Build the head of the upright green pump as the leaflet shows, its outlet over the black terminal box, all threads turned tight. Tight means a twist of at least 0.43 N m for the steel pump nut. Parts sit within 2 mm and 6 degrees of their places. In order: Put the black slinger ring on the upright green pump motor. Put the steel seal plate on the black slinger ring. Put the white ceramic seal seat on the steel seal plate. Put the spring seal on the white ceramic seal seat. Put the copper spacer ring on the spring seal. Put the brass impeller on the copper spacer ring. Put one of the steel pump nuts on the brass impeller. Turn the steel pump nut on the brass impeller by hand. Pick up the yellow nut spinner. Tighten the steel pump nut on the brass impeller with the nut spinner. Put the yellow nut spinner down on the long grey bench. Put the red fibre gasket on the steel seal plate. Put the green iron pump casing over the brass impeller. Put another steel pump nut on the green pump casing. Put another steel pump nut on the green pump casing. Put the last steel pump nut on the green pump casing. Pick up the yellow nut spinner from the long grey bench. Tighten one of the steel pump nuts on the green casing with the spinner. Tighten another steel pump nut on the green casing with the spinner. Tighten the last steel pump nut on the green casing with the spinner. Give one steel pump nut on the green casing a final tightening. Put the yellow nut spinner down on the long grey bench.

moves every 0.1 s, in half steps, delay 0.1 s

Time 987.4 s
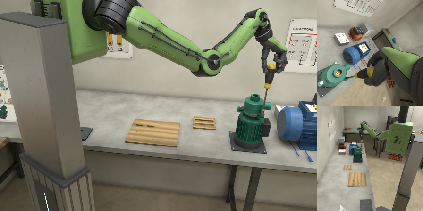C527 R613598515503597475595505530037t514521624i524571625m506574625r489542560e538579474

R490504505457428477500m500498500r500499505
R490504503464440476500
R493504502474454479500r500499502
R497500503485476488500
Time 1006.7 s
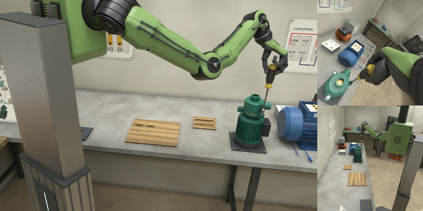C527 R613598513500600500599500490024t513527624i526566625m507565625r490543556e538580471

R500502504511516498500
R500502504509510499500
hold
hold
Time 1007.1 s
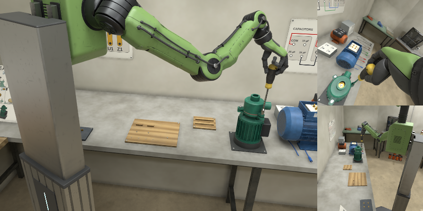C527 R613598513501600506598500480024t514527624i526566625m507565625r490543556e537581470

R501502509500498500500t506531488i496484494m498485494
R501502509497492501500t502511497i498494498m499495498
R503502510490482505500t500499500i500501500m501501500
R503500510483472506500t500498500i500502500m501502500
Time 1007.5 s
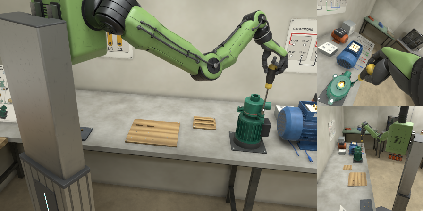C527 R613598513500600503599500484025t514526624i526567625m506565625r490543556e537581470

R500498511471452504500t500497500i500503500m501504500
R500500511461436502500t500497500i500504500m500504500
R498500510456426498500t500496500i499504500m500505501r500498504
R494500510455424494500t500498500i498501500m499503501r500499505
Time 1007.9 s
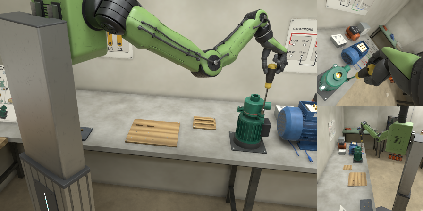C527 R613598514501598480598503521033t514523624i526571625m507570625r490543556e538579473

R490502509454424487500t501500500m499501500r500499505
R489502506456426481500r500499506
R490504503462436477500r500499505
R493504502471450476500
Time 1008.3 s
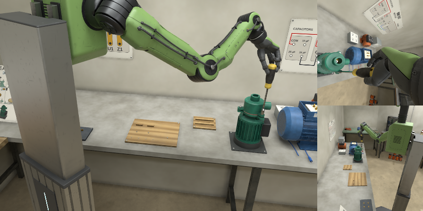C527 R612598515528586457574508566035t515522624i524572625m506571625r490540563e535583473

R496502500484472485500
Rr500500501
hold
R499502502500500500500
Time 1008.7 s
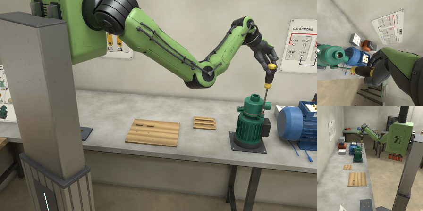C527 R612598515543578455563509577035t515522624i524572625m506571625r490540566e533587469

hold
Rt500504500i499496500m500497500
R500498500502502501500i499495500m500496500
R500498500501504503500t500504500i500495500m500496500
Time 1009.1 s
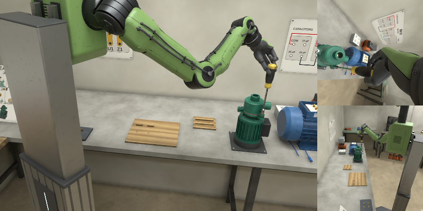C527 R612598515544578455563509577032t515523624i524570626m506570625r490540566e533587469

R502498501504508506500t500499500i500500499m500496500
R502498501507514509500m500496500
R504498500513528516500t500502500i500498500m500501500
R507498498521542523500t501511498i499494499m500499499r500500499
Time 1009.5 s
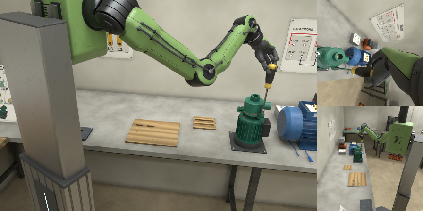C527 R612598515536582455568510572031t515522624i524569625m506566625r490540566e534586471

R510496497533560526500t501519496i499490499m500495498r500500497
R510496495539576526500t502521494i499489497m500491497
R510498491543586521500r500500497
R506498490544590515500t502520494i498489497m500491497r500500497
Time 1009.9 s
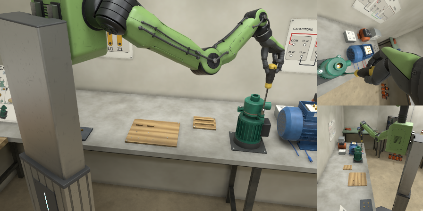C527 R613598515497596473595511530026t515525624i524567625m506566624r490540563e539576477

R502498488543592506500r500500497
R500500489544592497500r500500497
R498500493545590489500
R496502494545586483500r500501497
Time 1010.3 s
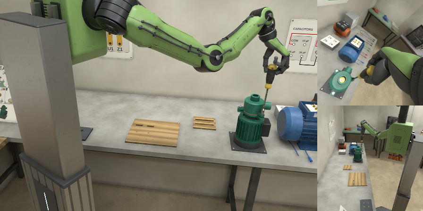C527 R613598514490599505597511476026t515525624i523566625m506566624r490540560e540575476

R491504495550580470500
R490506494556570459500
R490506494552546458500t503521494r500501499
R491508495543524461500
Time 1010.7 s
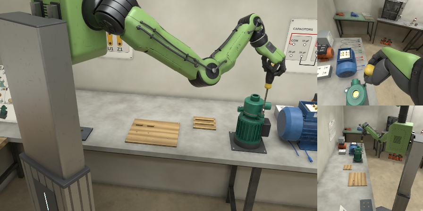C527 R612598513523589538574510433026t515525624i523565625m507566624r490541557e536584466

R496506500526508476500
Rr500501499
hold
hold
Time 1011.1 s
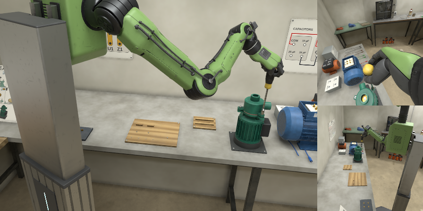C527 R612598513538579549571509430026t515525624i523566625m507566624r490543556e532590456

R500502504499500502500t502516496i499493498m499494499
R501500503495498507500t501505499i500498499m500498500
R505500504486496514500t500499500i500501500m500501500
R508498507478490524500t500498500i500502500m500502500
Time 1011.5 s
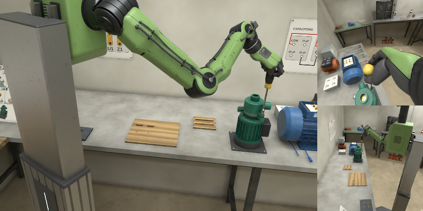C527 R612598513535581547571510430028t515524624i524566625m506567624r490543556e532590457

R508496512464476533500t500498500i500503500m500503500
R509494510455456540500
R509494510448432536500
R507496509448412529500i500502500r500499503
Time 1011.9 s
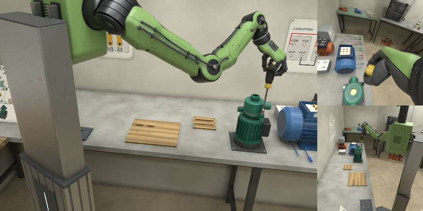C527 R613598514505596526583511445033t515522624i524569625m506570624r490543556e537582469

R503498508449402517500i500502500m500500501r500499505
R501498509450400507500m500501501r500499505
R496502511451398498500t500501500m500501501r500499505
R493502512450398490500r500499505
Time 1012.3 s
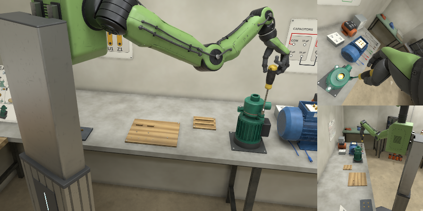C527 R613598514490598486599511508034t515522624i524571625m506570625r490542561e540574476

R488502508451402477500r500499504
R487504506452408469500
R488504504461426468500
R490504503470446471500r500500501
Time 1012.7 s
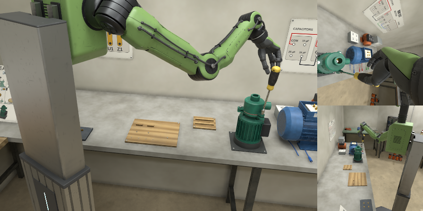C527 R612598515527586457575510566034t515522624i524571625m507571625r490540565e536582474

R495502502485472484500
R497502501493490495500
hold
hold
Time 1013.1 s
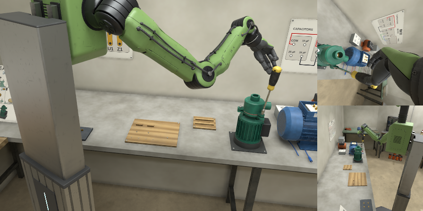C527 R612598515544578455562510578034t515522624i524571625m507571625r490540566e533587469

R500500500502502501500t500502500i500499500m500499500
R500498500503504503500t500505500i500495500m500496500
R502498501504508506500t500505500
R504498501507514509500t500505500i500495500m500496500
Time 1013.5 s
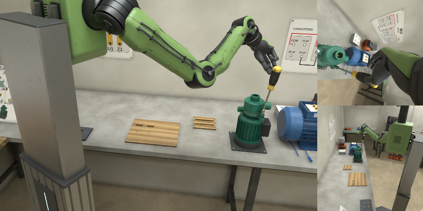C527 R612598515542579455564510576028t515525624i524568625m506568625r490540566e533587469

R504498500515528516500t500504500i500495500m500496500
R507498498522542521500t500504500i500495500m500496500
R510496497533560526500t500504500i500495500m500496500
R510496495539576526500t500504500i500495500m500496500
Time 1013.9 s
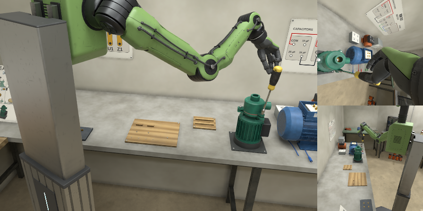C527 R613598515521588458579510561017t515531624i524562625m506564625r490540566e535582473

R509496493543586521500t500504500i500495500m500496500
R506498490544590515500t500504500i500495500m500495500
R502498488543592506500t500505500i500495500m500495500
R501498487544592497500t500505500i500495500m500495500
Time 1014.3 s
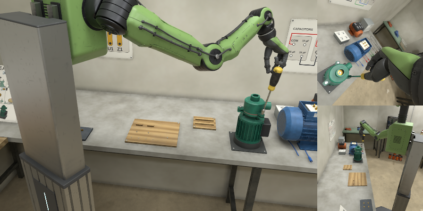C527 R613598515489598486599512507007t516535625i524556626m506558625r490540566e539574477

R498500489543590489500t499505500i500495500m500495500
R494502489546588481500t499505500m500495500
R490506492550580470500t500503499i499497499m500499499
R490512494554568461500t501509497i499495498m499496498r500500498
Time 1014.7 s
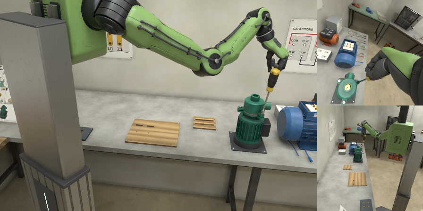C527 R613597513502597523586510450000t515541625i524551626m507552625r490540566e539577473

R490520498550544459500t502516494i498492497m499493497r500500497
R494526500544524463500t501508498i499496499m500496499r500500497
R498528506528510477500t501503499i499498499m500499500r500501498
Ri499498499r499502500
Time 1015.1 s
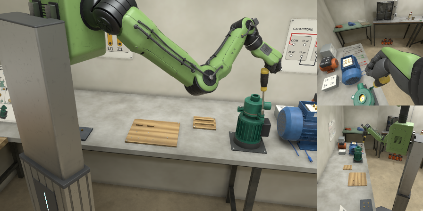C527 R612596512537580547571509430000t515543624i524550626m506551625r491540558e533588458

Rr499501502
Rr499500504
Rt500505499
Rt500498500i500503500m500504500r500500502
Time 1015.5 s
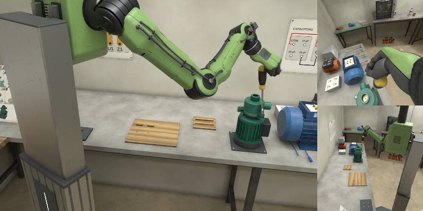C527 R613599513538579549571510430000t515542624i524551625m506551625r490541560e532590456

Rt500484501i501516501m501516501r500499504
Rt501474501i501526501m500528501r500499505
Rt500472500i500523500m500522500r500499505
Rt500482499i499517499m500515499
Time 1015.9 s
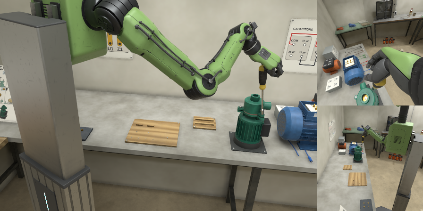C527 R612599513538578549571510430032t515524625i525570627m506572626r490540564e532590456

R500498500
hold
hold
Rm500501500
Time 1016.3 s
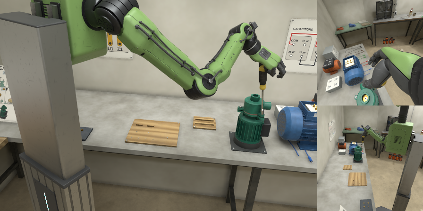C527 R612598513538578549571510430056t515511624i524582625m506582625r490540566e532590456

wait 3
R501482503495498502500
R502466505489496506500
R500462504483490511500
R497468503478486513500
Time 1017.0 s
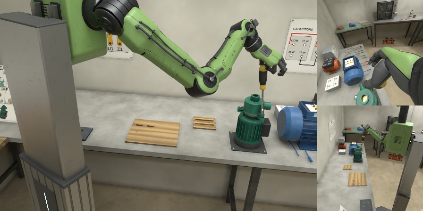C527 R613595513536581547572509431056t515511624i524582625m506582625r490540566e533588458

R494474500475482514500
R490480498473478513500
R488486498474476512500
R486490497476476508500
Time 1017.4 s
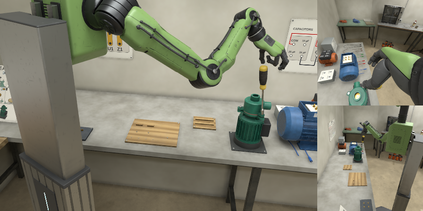C527 R611590513521592534581504441056t515511624i524582625m506582625r490540566e537583465

R486492497476474506500
R486494497476474506500
R485494499479474505500
R484496498480474503500
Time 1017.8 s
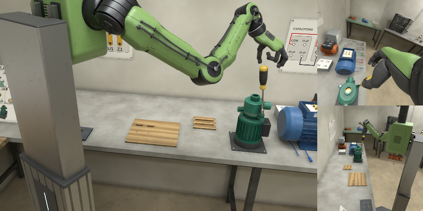C527 R608588512512597523589500455056t515511624i524582625m506582625r490540566e537582466

R480496497478472502500
R477496493478474500500
R472496489485484501500
R470496489492494499500
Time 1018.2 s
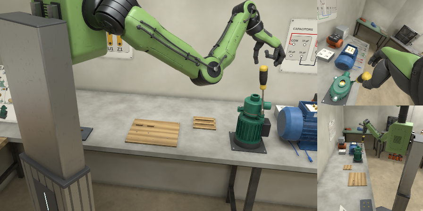C527 R604588510508599509596495473056t515511624i524582625m506582625r490540566e537583465

R479496492
hold
hold
hold
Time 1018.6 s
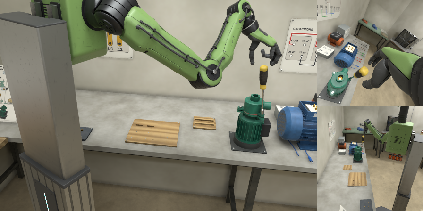C527 R600587508508600506597494476056t515511624i524582625m506582625r490540566e536584463

hold
R507510505500498500500t500503500i500497500m500497500
R513522505t500506500m500498500r500500499
R515530506500496500500t500503500i500498500m500497500
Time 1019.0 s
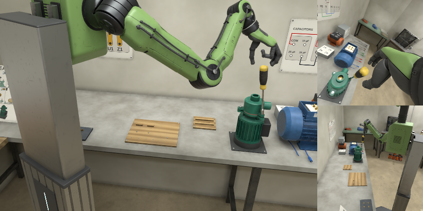C527 R600588509508600506597494476055t515511624i524581625m506582625r490540566e536584463

R513532505499496497500t500507500i500497500m500497500
R510532506501496498500t500499500i501500500m500499500
R507530505i500501500
R503524503500498500500i500501500r500500501
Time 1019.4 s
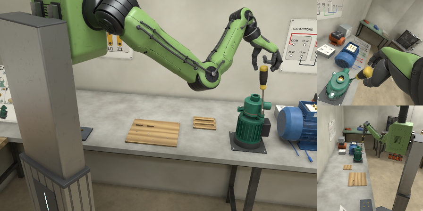C527 R603594510508599506597493479046t515517624i524578625m506578625r490540566e535586462

R502520501
hold
hold
hold
